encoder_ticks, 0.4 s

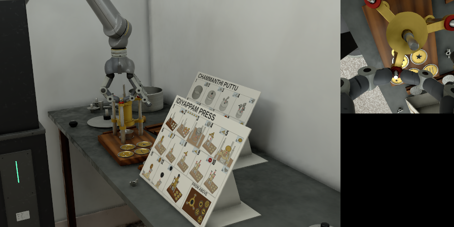R joints 85 32 -37 120 20 44 -43, -145 -411 975, 0 0 -100, -36 -93 0, 11, tips 0 -20 158, 30 96 176, 0 15 159, -30 102 174. Torso joints 843. Base. Camera -1775 181 1437, 86 -42 -29, -45 -89 -3
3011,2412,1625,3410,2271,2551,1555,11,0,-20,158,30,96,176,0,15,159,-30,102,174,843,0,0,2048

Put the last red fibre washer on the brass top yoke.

3011,2412,1625,3410,2271,2552,1555,16,0,-23,158,30,96,176,0,18,160,-30,103,174,843,0,0,2048
